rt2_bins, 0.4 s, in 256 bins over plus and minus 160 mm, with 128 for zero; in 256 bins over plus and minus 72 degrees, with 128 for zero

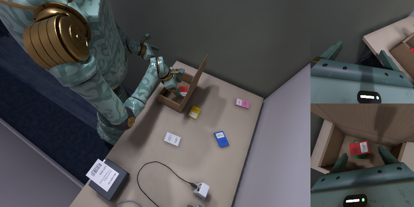R 413 -83 77, 60 -8 -80, -14 -99 0, 91. L 336 183 70, 84 15 -53, 18 -98 1, 110. Base. Camera 227 -551 765, 5 49 -87, 99 -10 1

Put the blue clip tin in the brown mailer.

0 87 76 154 127 141 120 44 128 128 128 128 128 128 0 128 128 128
